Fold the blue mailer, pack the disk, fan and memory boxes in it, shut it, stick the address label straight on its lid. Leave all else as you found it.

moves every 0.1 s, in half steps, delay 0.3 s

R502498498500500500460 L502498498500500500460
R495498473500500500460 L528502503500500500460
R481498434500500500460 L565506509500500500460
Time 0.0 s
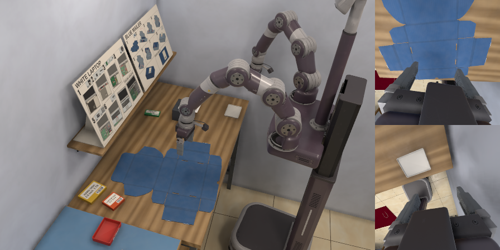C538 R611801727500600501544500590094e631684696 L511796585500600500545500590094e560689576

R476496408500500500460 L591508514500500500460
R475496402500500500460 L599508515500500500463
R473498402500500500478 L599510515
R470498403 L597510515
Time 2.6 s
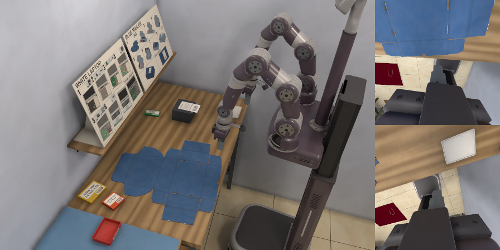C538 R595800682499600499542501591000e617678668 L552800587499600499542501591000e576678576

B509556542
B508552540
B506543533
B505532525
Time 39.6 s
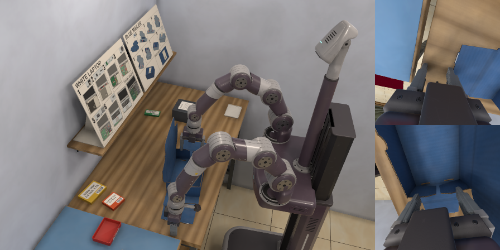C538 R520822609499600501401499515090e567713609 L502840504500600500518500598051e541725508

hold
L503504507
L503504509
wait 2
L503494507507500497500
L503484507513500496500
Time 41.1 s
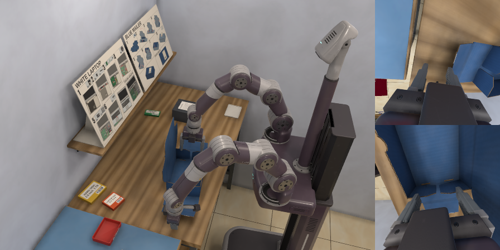C538 R520822608499600501401499515090e567713609 L503832508506596529518470594048e542723502

L506516536500500500500
L507514532496502499500
L507496530
L507478528500500500500
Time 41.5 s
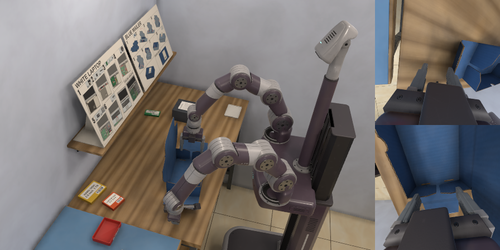C538 R520822608499600501401499515090e567713609 L504832515507592540517460590049e542725501

L507468530504500499500
L508462536509500497500
L507462540511500498500
L507464542509502497500
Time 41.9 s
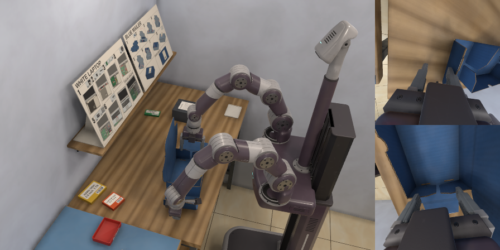C538 R520822608499600501401499515090e567713609 L505830520507592539517461590048e542723505

L507470544509502497500
L508474544508500499500
L508480546508500499500
L509486550511500498500
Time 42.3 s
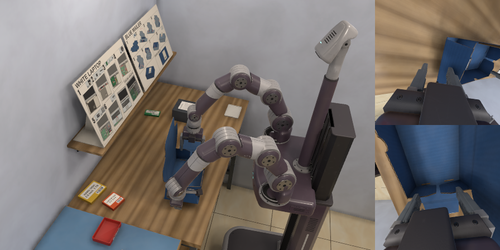C538 R520822608499600501401499514090e567713609 L506822529509589544517455588049e545718508

L509494550511500498500
L509500550509500497500
L509504550509502497500
L510508548
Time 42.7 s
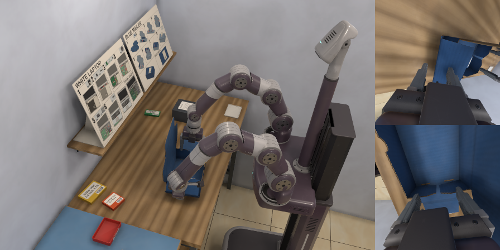C538 R520822608499600500401499514090e567713609 L508818539509586551515449584050e547716511

L509514540498500500500
L507516532494500501500
L503512517
hold
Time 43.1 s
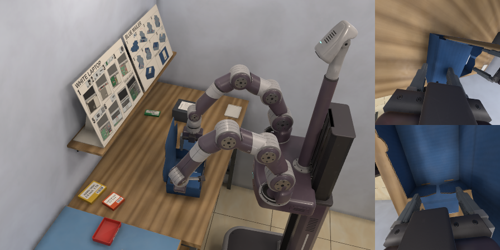C538 R520822608499600500401499514090e567713609 L510819549510583555515445582050e547717516

hold
hold
L502512500483500503482
L502520502469500505500
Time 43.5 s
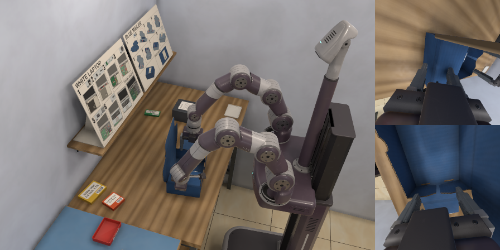C538 R520822608499600500401499514090e567713609 L511821553510584553515446583050e547717519

L501522504464502506500
L502522502464502506497
L500520502466500510500
L495520503467498514500
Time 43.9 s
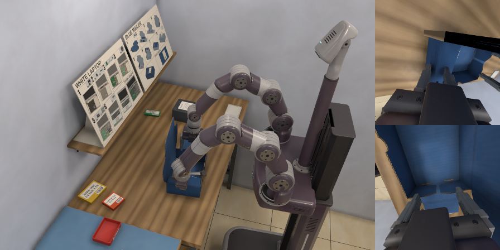C538 R520822608499600500401499514090e567713609 L511823553507591541516459590033e548716522

L492516501468498519500
L489514502474498522500
L485510503487498526500
L485508503499498528503
